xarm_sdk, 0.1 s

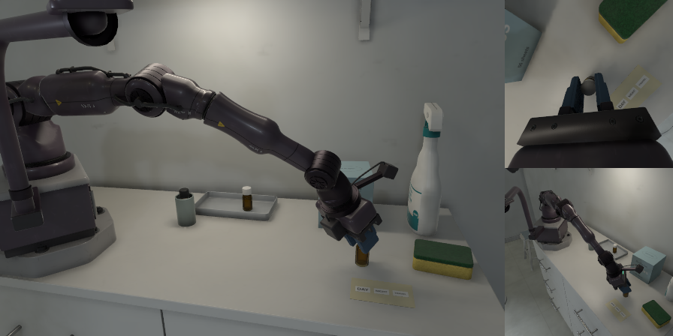R 485 -417 55, 53 0 -85, 0 -100 0, 21. Camera 12 -849 407, 47 82 -32, 86 -51 -4
arm.set_servo_cartesian([484.7, -416.7, 55.2, -179.9, -32.2, -0.2])
arm.set_gripper_position(194)

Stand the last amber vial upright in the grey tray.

arm.set_servo_cartesian([484.8, -416.9, 55.2, -179.9, -32.2, 0.1])
arm.set_gripper_position(0)
